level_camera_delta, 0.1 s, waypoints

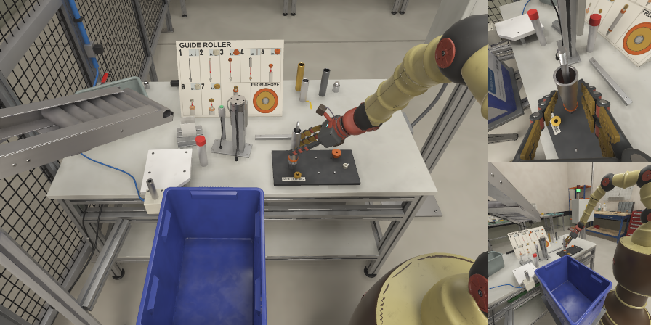R 166 854 819, -63 72 29, 44 2 90, 48. Base. Camera 976, -1 75 66, 100 1 0

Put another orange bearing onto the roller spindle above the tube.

R534493491500500500500 B500500500
